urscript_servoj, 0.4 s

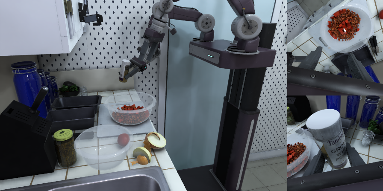R joints 15 68 114 144 65 -14, 572 -176 176, 83 34 -44, 46 -87 19, 50. L joints -21 25 110 0 23 -26, 482 26 317, 34 -13 -93, 71 69 17, 67. Torso joints 913. Camera 704 1006 528, -20 -90 -38, -98 21 0
servoj([0.2551, 1.1926, 1.9822, 2.5062, 1.1426, -0.2411]) # right
rq_move(139) # right
servoj([-0.3642, 0.4384, 1.9160, -0.0025, 0.4088, -0.4613]) # left
rq_move(100) # left
set_torso([0.913])

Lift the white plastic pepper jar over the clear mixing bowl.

servoj([0.0707, 1.1913, 2.0068, 2.4729, 1.1816, -0.3606]) # right
rq_move(163) # right
servoj([-0.3609, 0.4382, 1.9161, 0.0052, 0.4093, -1.3128]) # left
